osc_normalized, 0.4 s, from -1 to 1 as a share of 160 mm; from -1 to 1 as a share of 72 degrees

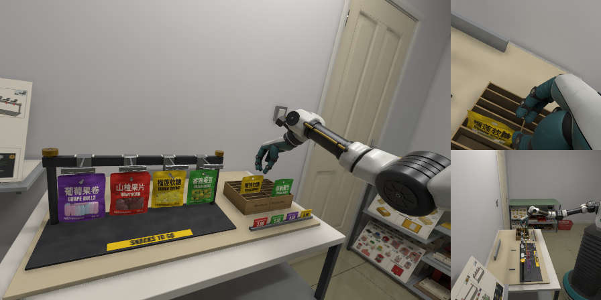R 551 -646 1005, 14 22 -97, 83 -56 0, 17, tips 15 30 124, 23 63 126, 7 63 125, -10 40 66, -21 39 60. Base. Camera 357 63 1230, 44 -87 -24, -87 -48 14

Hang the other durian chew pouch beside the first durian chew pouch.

[-0.001, -0.003, -0.124, 0.000, 0.000, 0.000, 0.63, 0.000, 0.000, 0.000, 0.000, 0.000, 0.000, 0.000, 0.000, 0.000, 0.000, 0.000, 0.000, 0.000, 0.000, 0.000, 0.000, 0.000, 0.000]
